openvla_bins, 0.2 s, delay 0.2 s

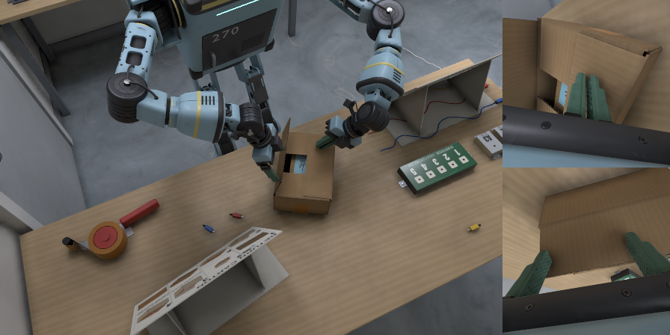R 78 -15 1203, 40 52 76, 16 -85 49, 99. L 225 -74 1293, -57 33 75, 80 41 43, 5. Base. Camera 1958, -5 -52 -85

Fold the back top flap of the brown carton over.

136 136 139 127 135 123 229 128 128 128 128 128 128 18 128 128 128
